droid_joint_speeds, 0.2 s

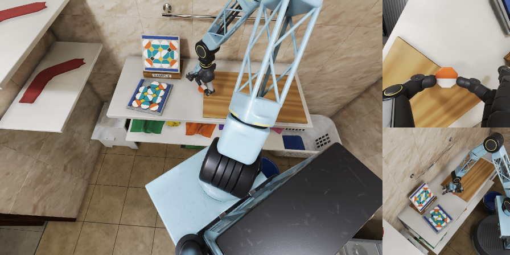R joints 58 39 34 123 -46 28 11, 536 -264 69, 4 -1 -100, 100 0 4, 41, tips 0 -33 158, 30 118 162, 0 32 161, -30 118 162. Torso joints 541. Camera -5 167 854, 40 -26 -88, -55 -84 0

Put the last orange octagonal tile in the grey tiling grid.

[-0.27, 0.18, 0.27, -0.15, -0.19, 0.20, -0.65, 0.76, 0.000, 0.000, 0.000, 0.000, 0.000, 0.000, 0.000, 0.000, 0.000, 0.000, 0.000, 0.000, 0.000]
